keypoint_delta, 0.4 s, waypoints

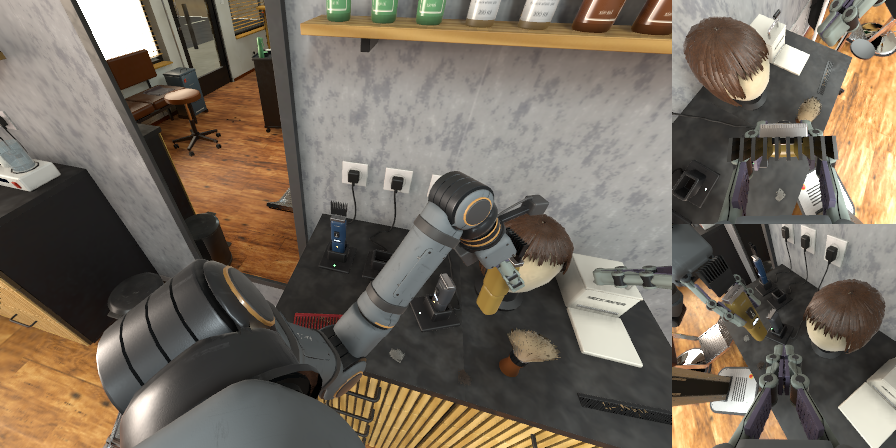R 453 387 289, -54 66 52, 79 19 59, 0. L 310 421 327, 61 79 7, 20 -6 -98, 43. Camera 710, 0 68 74, 100 0 0

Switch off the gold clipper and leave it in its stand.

R479513510496498497503500502 L549477488504491494532478477
